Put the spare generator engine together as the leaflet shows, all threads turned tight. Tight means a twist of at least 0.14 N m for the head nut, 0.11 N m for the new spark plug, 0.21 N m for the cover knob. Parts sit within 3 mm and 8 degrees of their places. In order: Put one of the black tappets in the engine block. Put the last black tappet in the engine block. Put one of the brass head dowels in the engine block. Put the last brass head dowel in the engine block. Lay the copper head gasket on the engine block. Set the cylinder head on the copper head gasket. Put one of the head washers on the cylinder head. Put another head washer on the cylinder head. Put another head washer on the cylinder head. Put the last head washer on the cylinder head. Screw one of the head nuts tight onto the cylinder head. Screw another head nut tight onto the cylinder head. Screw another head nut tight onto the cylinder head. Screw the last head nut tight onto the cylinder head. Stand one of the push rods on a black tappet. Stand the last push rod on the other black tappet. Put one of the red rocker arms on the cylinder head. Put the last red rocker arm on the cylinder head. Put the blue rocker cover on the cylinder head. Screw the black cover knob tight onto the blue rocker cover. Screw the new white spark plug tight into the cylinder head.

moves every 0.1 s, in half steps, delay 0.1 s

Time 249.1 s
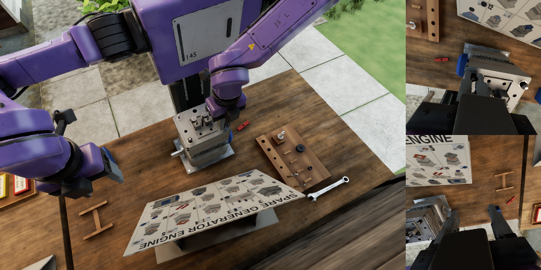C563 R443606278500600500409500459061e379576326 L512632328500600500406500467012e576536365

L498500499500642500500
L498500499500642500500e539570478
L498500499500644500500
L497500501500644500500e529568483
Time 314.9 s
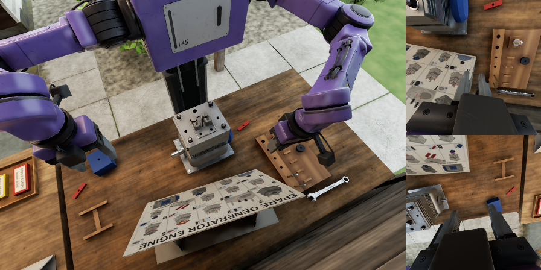C563 R436606292500600500409500459061e372576340 L550636308484599504593514533018e597590380

L598586462519394500500e500522506
L590590465521398501500e492526499
L581588468520404503500
L561576476516422501500
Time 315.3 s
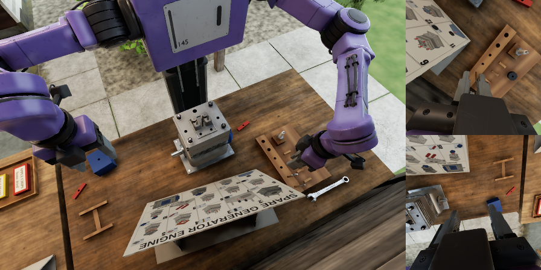C563 R436606292500600500409500459061e372576340 L566650302480598505556507583018e598594381

L541558485511442499500
L520534492506466500500
hold
L501504498500496500500
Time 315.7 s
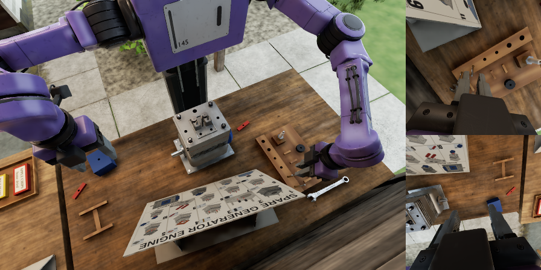C563 R436606292500600500409500459061e372576340 L573660299478597505526501597018e595597379

hold
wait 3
L497498501
hold
hold
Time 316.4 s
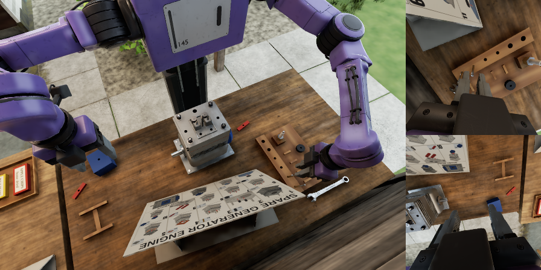C563 R436606292500600500409500459061e372576340 L573660299478597504525501597018e595597379

hold
L498518499504500499500
L496536499509502499500
L494550500
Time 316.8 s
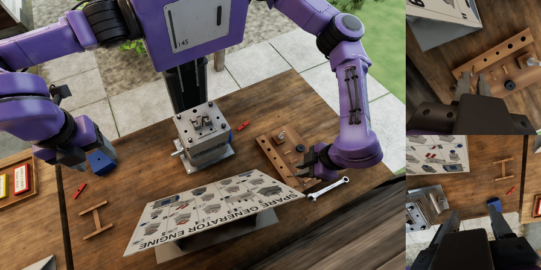C563 R436606292500600500409500459061e372576340 L573661299478597505525500597018e595597379

L494548500e479526488
L497534501
hold
hold
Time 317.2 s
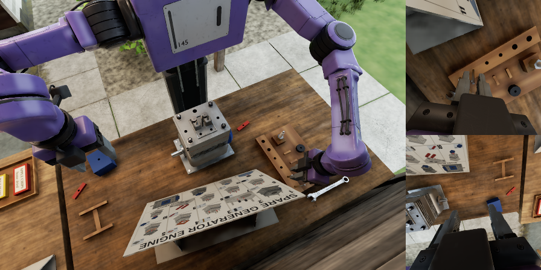C563 R436606292500600500409500459061e372576340 L572669299479597509526497596018e591600377

L500500500
hold
L501500498500500500496
hold
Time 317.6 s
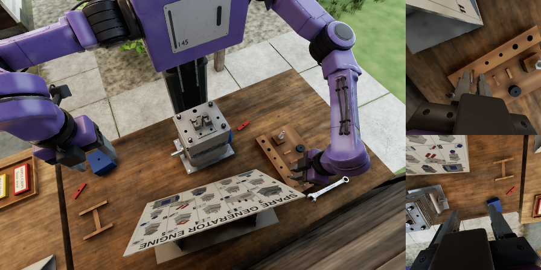C563 R436606292500600500409500459061e372576340 L572669299479597508526497596018e591601377

L500500500500500500496
hold
L500500500500500500497
hold
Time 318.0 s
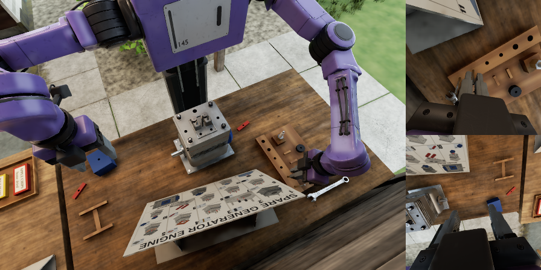C563 R436606292500600500409500459061e372576340 L572669299479597509526497596005e591601377

L500498500500500500497
hold
hold
L500500500500500500506
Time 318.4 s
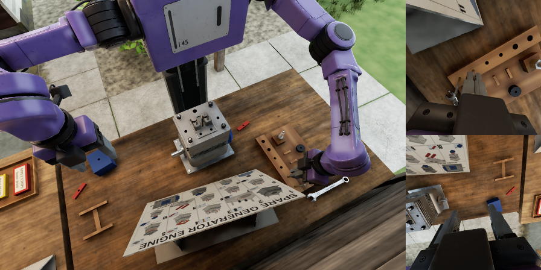C563 R436606292500600500409500459061e372576340 L572669299479597509526497596004e591601377

hold
hold
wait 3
L503484499
L503468497500496500500
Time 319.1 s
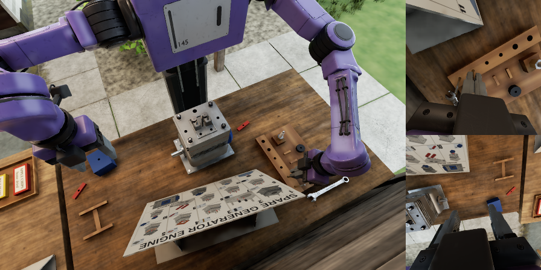C563 R436606292500600500409500459061e372576340 L572669299479597509526497596005e591601377

L493444502501482498500
L474430508504466493500
L451414515508450490500e525452508
L432406519510438489500e518448504
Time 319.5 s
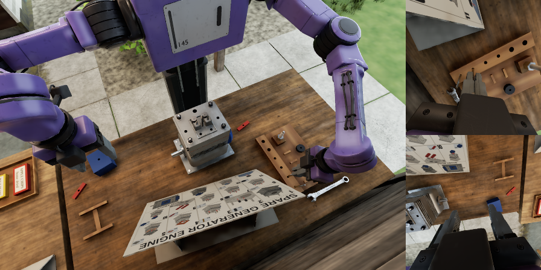C563 R436606292500600500409500459061e372576340 L571662299479598507518497598005e593597378

L418404523512432489500
L409404526510430489500
L404408526510428489500
L402412528508428488500e486428485
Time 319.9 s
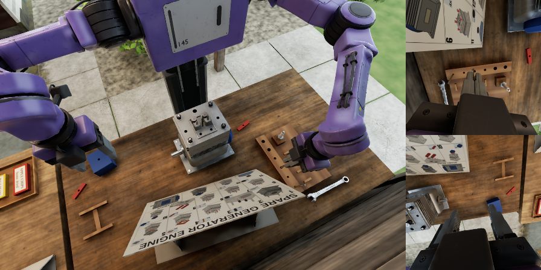C563 R436606292500600500409500459061e372576340 L559646302484599506480491598005e596587378

L397418528508428490500e480428485
L395422529508428490500e470428481
L390426530508428490500e462422481
L388432531506426489500e451422477
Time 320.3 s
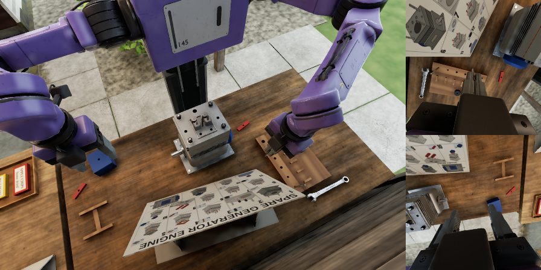C563 R436606292500600500409500459061e372576340 L542632307489599504442490581005e593574376

L385440533503426491500
L383448532503426491500
L381456533501428492500
L379464533501428492500e414430481
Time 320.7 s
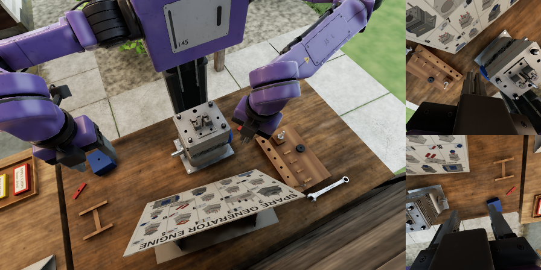C563 R436606292500600500409500459061e372576340 L523621313493600502413493548005e584561372

L381478533501430492500e411442482
L385490533500434494500e410454484
L409506526499446496500
L437516518497460497500
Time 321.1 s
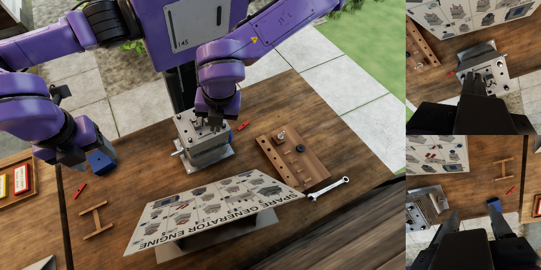C563 R436606292500600500409500459061e372576340 L502616318498600501400498510005e569550369

L467514510499476497500
hold
hold
L500500500
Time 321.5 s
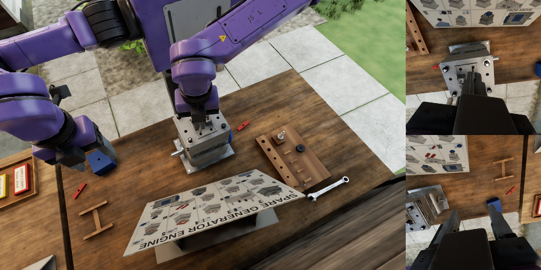C563 R436606292500600500409500459061e372576340 L494618321500600500400500491005e561547368

hold
hold
L500508500
L502514501
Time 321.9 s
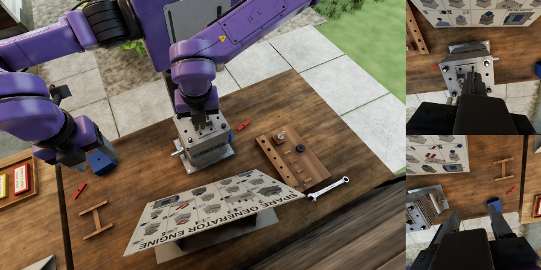C563 R436606292500600500409500459061e372576340 L494618321500600500400500491005e561547368

L501520503
L501518503
hold
L500506500
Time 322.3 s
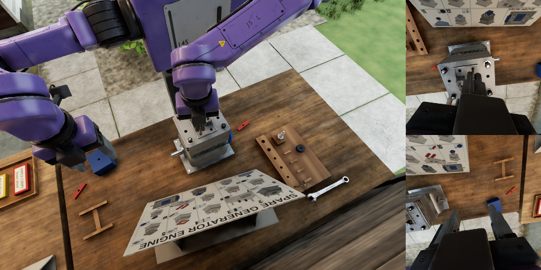C563 R436606292500600500409500459061e372576340 L494621321500600500400500491005e561548368

hold
hold
hold
L502512501
L502524501e504516493
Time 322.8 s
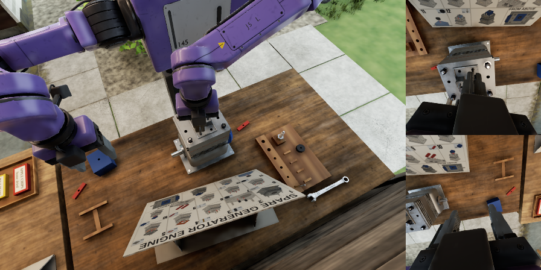C563 R436606292500600500409500459061e372576340 L494622321500600500400500491005e561548368

L500534500
L500534500
L500534500
L499532502
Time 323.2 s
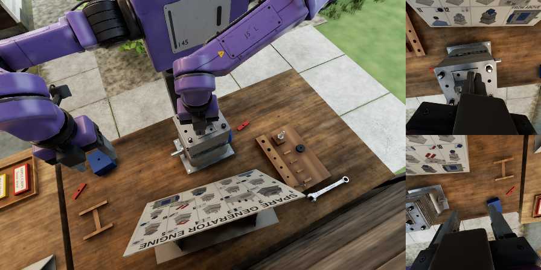C563 R436606292500600500409500459061e372576340 L494627321500600500400500491005e561551366

L500522500
hold
hold
hold
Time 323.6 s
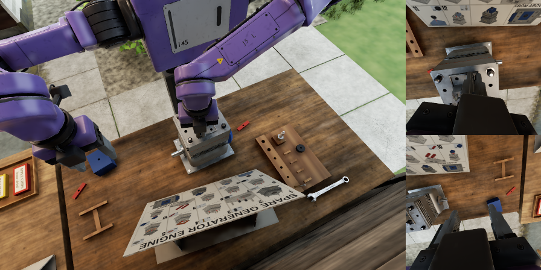C563 R436606292500600500409500459061e372576340 L494631321500600500400500491005e561552365

L499500502500500500510
hold
hold
hold
L500498500
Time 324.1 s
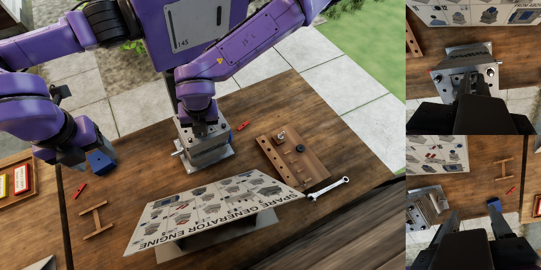C563 R436606292500600500409500459061e372576340 L494631321500600500400500491015e561552365

L500488500
L500476500
L502464501
L504456499499502502500e509486510
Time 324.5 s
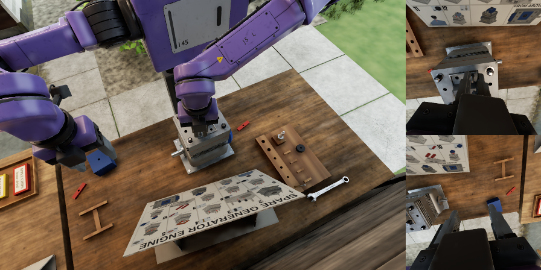C563 R436606292500600500409500459061e372576340 L494629321500600500400500491015e561551366

L522454493499516502500e526496509
L544458483501532504500
L579470472502552505500
L606484462502566507500
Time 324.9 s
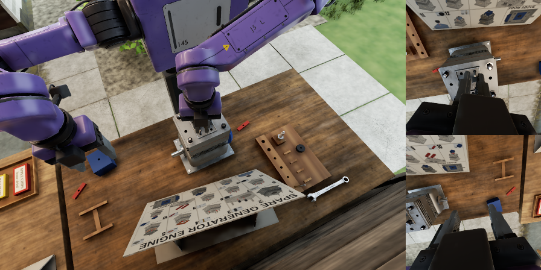C563 R436606292500600500409500459061e372576340 L497622320499600500400499498015e565550367

L623498455501574509500e590556516
L627510455499578508500e585568517
L627522455499580510500e578576518
L625532456497580509503e562574515
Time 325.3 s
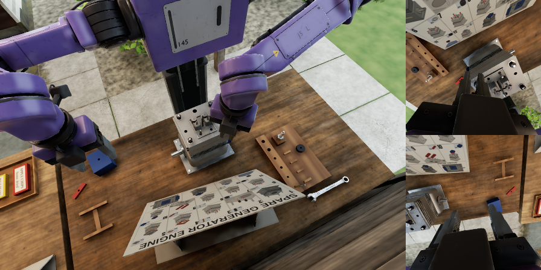C563 R436606292500600500409500459061e372576340 L515620313494600502408494538015e579558370

L623542455497580509500e552572516
L621548457495580509500e542574514
L621556457494580511500e535576516
L616562457492580512500e524574510
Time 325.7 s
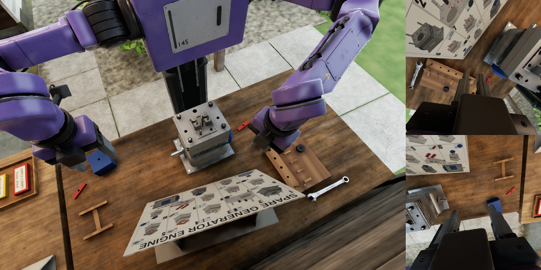C563 R436606292500600500409500459061e372576340 L536626305490599504435490576018e589570373

L613568460492580512500e511570506
L608574461490580511500e502568501
L604578462490580511500e488566492
L600584462489580513500
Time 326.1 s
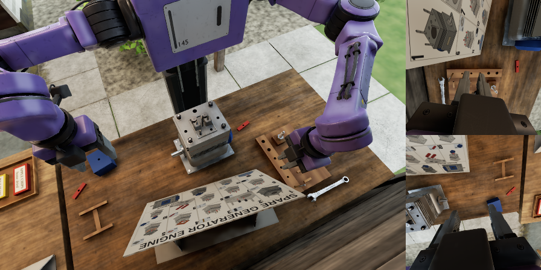C563 R436606292500600500409500459061e372576340 L556637298484599506477490597018e592583374

L593588464487578513500
L583588467487572513500
L561576476488560511500
L539560484489544507500
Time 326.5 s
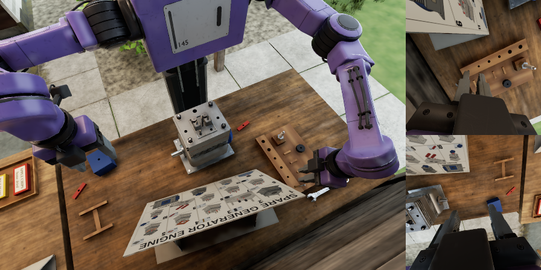C563 R436606292500600500409500459061e372577340 L572652292480598509523496597018e586593371

L520536492492526504500
hold
hold
hold
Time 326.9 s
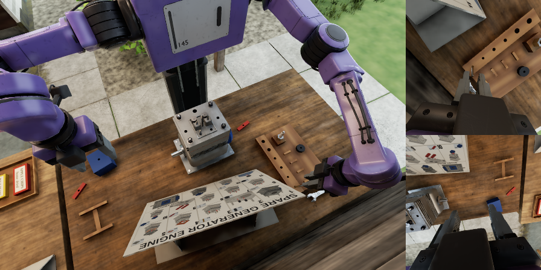C563 R436606292500600500409500459061e372577340 L578660290478597509542501591018e580596368

hold
L498518499
L496536501498500499500
L493552502
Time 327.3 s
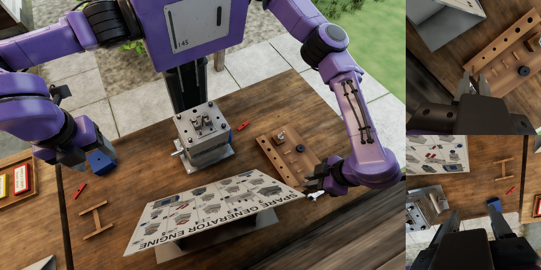C563 R436606292500600500409500459061e372577340 L578660290478597508542502591018e580596368

L493550502
L496534501
hold
hold
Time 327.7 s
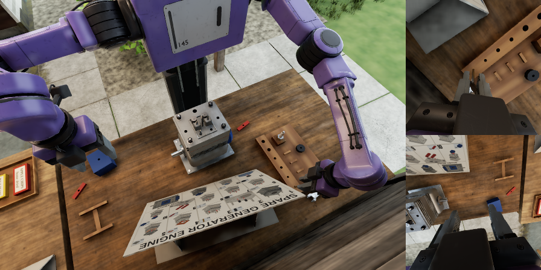C563 R436606292500600500409500459061e372577340 L576669290478597508542502591018e578599368

hold
L502500501500500500496
hold
L500500500500500500496
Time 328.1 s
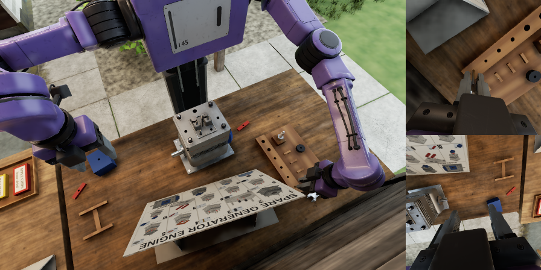C563 R436606292500600500409500459061e372577340 L576669290478597508542502591014e578599367

hold
L500498500500500500497
hold
L502498501500500500497
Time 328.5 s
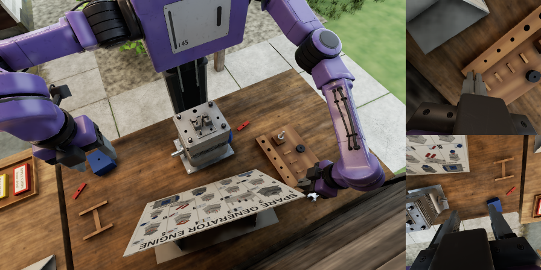C563 R436606292500600500409500459061e372577340 L576669290478597508542502591005e578599367

L500500500
hold
L500500500500500500506
hold
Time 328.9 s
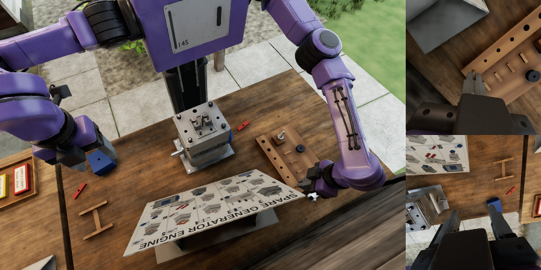C563 R436606292500600500409500459061e372577340 L576669290478597508542502591004e578599367

hold
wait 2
L503484499
L504468499501496498500
L492444504504480495500e536484519
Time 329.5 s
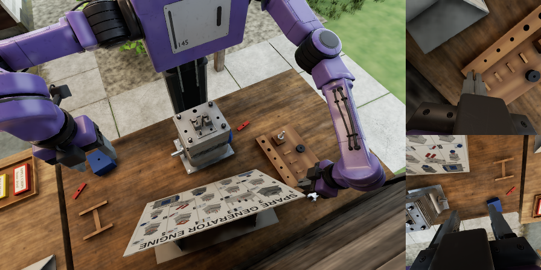C563 R436606292500600500409500459061e372577340 L577669290478597508542502591004e578599367

L475430512506460494500
L452414522510440491500
L436406531512426489500
L422402537513418487500e548450527
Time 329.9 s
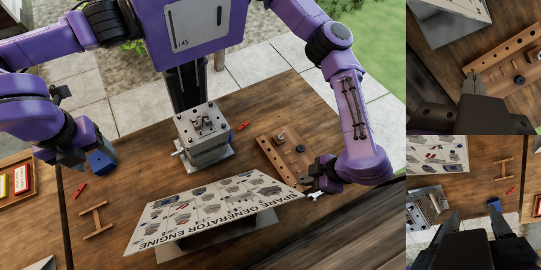C563 R436606292500600500409500459061e372576340 L574658291480598506524498597004e586595371

L414404540513416487500
L409410543513416487500
L407414544512416489500
L403418547511414491500
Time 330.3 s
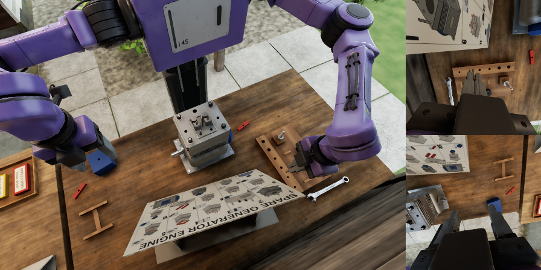C563 R436606292500600500409500459061e372576340 L560642298486599504477492597004e593586375

L399422548510414491500e492426497
L397428549508414490500
L395434548508414490500
L390438549506414489500e462416489
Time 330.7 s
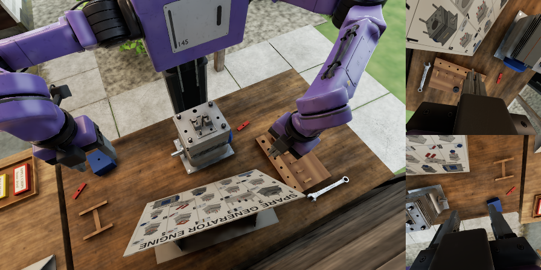C563 R436606292500600500409500459061e372576340 L544629305490599503433491573004e593573376

L388446550505414491500e451416488
L383454553503414491500e443418489
L384464553503414492500e434418490
L387478552501416492500e427426490
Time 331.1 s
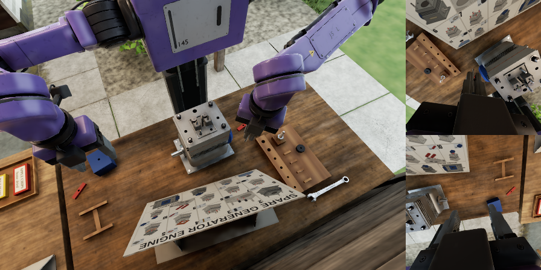C563 R436606292500600500409500459061e372576340 L525619314495600501405495532004e586559374

L393492548500422494500e425436491
L415508539500436494500e434454490
L440516528499452496500e449470493
L470514515501470498500
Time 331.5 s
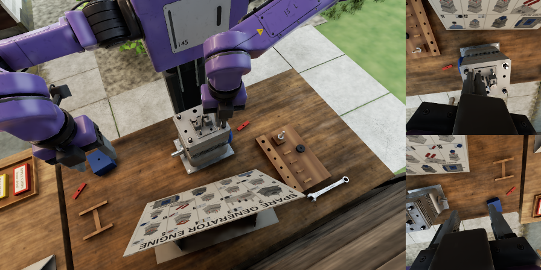C563 R436606292500600500409500459061e372576340 L507617322499600500401499486004e573547372

L487508506
L497502501499496502500
hold
hold
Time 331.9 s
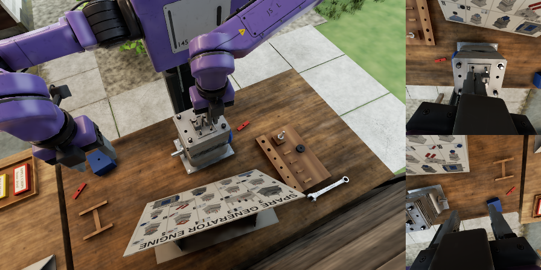C563 R436606292500600500409500459061e372576340 L503618324500600500404500473004e569545372

hold
L499508502
L501514503
L501518503
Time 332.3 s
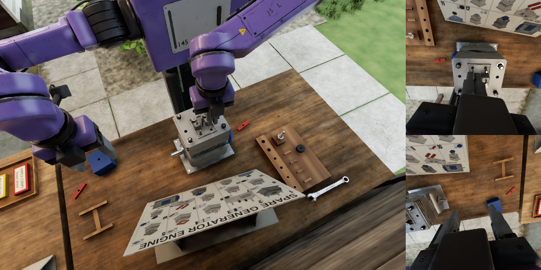C563 R436606292500600500409500459061e372576340 L503619324500600500404500474004e570545372

L501516503
L499512502
hold
L500504500
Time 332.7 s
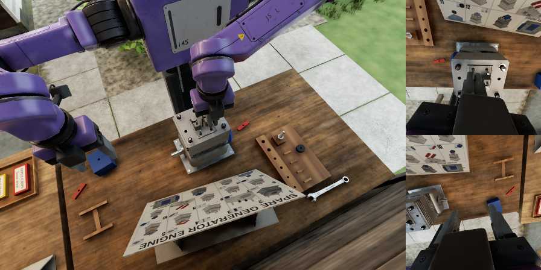C563 R436606292500600500409500459061e372576340 L503622325500600500404500474004e570546371

hold
hold
hold
L500510500
L500522500
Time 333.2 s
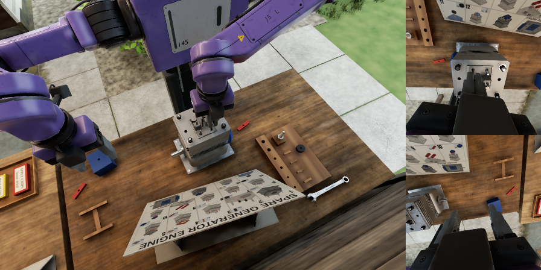C563 R436606292500600500409500459061e372576340 L503622325500600500403500474004e570546371

L500532500e501518490
L500534500e501520490
L500534500e501520490
L499532502
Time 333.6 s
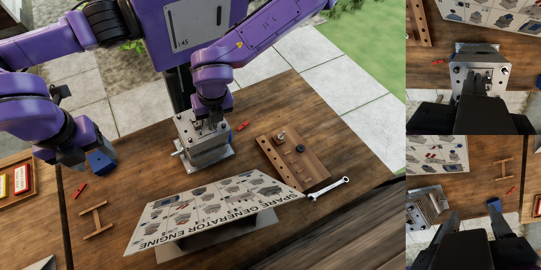C563 R436606292500600500409500459061e372576340 L503626324500600500403500474004e570549370

L499522502
hold
hold
hold
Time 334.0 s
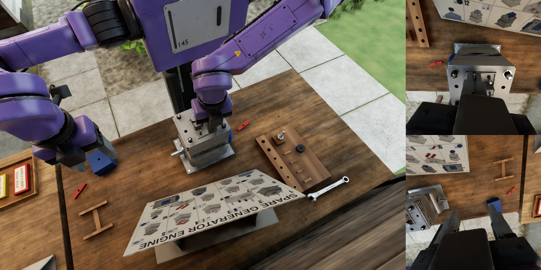C563 R436606292500600500409500459061e372576340 L502631325500600500404500474004e570551369

L502500501500500500511
hold
hold
hold
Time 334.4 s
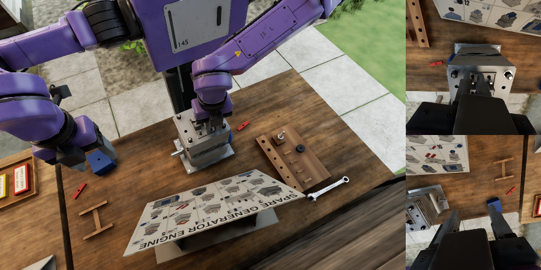C563 R436606292500600500409500459061e372576340 L503631325500600500403500474015e570551369

L500496500
L500482500
L500462500
L500440500e502476513
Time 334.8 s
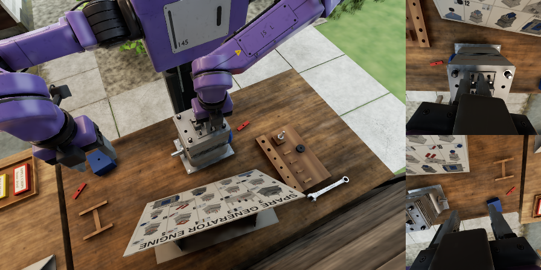C563 R436606292500600500409500459061e372576340 L503629325500600500403500474015e570550369

L503426503e504470518
L514428513500496500500e514468526
L530444529500492500500e530466536
L554474552500488500500e552474545
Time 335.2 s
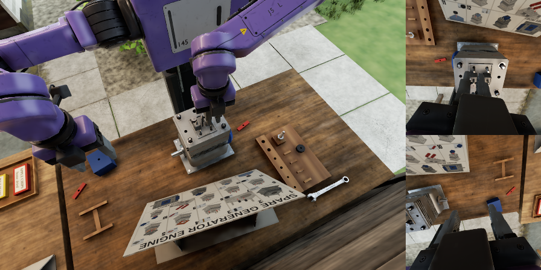C563 R436606292500600500409500459061e372576340 L504618326500600499404500473015e571545372

L572502567500486500500e570482556
L582536577502484501500e576496556
L580560574502482501540e574508551
L572580569503482499540e567518540
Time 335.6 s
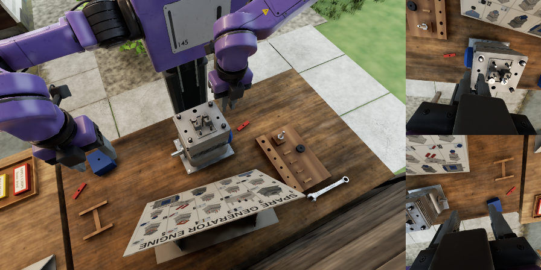C563 R436606292500600500409500459061e372576340 L515619336499600499406499465015e581542381

L563592562501482498540e557526530
L557602555501484498520e548532521
L550608551500484500500e538538511
L546612545502484501500e531542502
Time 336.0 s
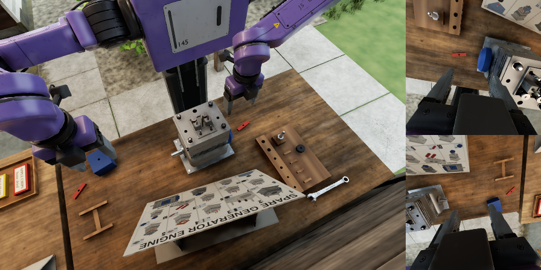C563 R436606292500600500409500459061e372576340 L526634346500600499411500455076e592546387

L541614540502482501500e525548494
L537616534500482500500e519554488
L530618529500482500500e513558481
L523618525500484500500e505562474
